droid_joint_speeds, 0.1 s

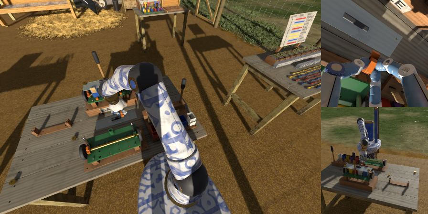R joints -11 40 18 93 -31 44 134, 573 175 129, 20 -10 -98, 3 -99 11, 7, tips 0 -18 147, 8 5 145, -5 5 145. Torso joints 585. Base. Camera 13 123 784, 60 -23 -77, -36 -93 0

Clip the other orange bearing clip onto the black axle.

[-0.42, -0.38, -0.20, 0.61, -0.17, -0.01, 0.50, 1.00, 0.000, 0.000, 0.000, 0.000, 0.000, 0.000, 0.000, 0.000, 0.000, 0.000, 0.000, 0.000, 0.00]
